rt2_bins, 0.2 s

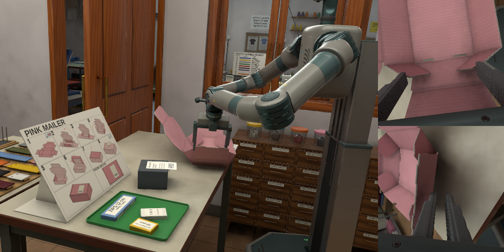R 515 -256 80, 0 74 -67, 0 -67 -74, 16. L 520 132 95, 2 -34 -94, -100 -1 -2, 125. Base. Camera 565 1509 535, 4 -97 -24, -100 -5 6

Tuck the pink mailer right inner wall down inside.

0 128 139 131 134 128 128 214 128 126 126 128 128 128 7 128 128 128
